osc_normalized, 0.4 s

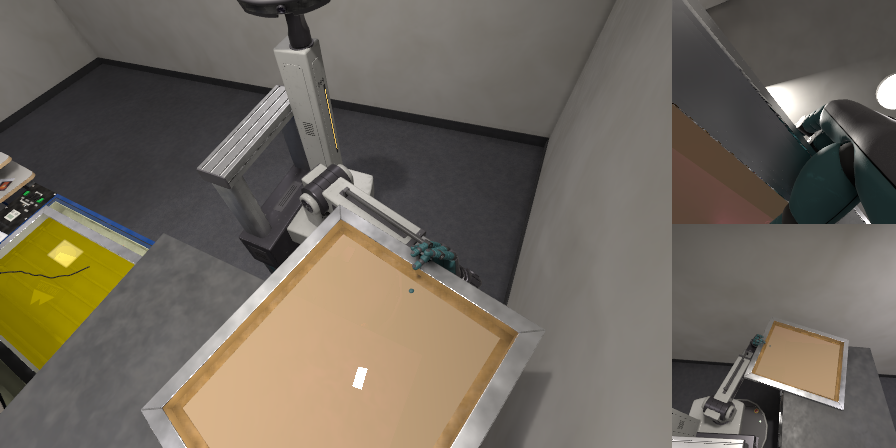R 450 -250 1240, -53 -73 43, 2 49 87, 71, tips 12 -9 123, 21 100 120, 4 54 122, -12 75 120, -28 77 107. Camera 522 -560 1871, -38 45 -81, 87 46 -16

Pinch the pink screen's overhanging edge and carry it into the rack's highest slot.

[0.003, 0.014, -0.128, -0.043, 0.007, -0.010, -0.21, 0.003, -0.011, -0.005, 0.000, 0.000, 0.000, -0.003, 0.043, 0.010, 0.000, 0.028, 0.003, 0.000, 0.022, -0.008]
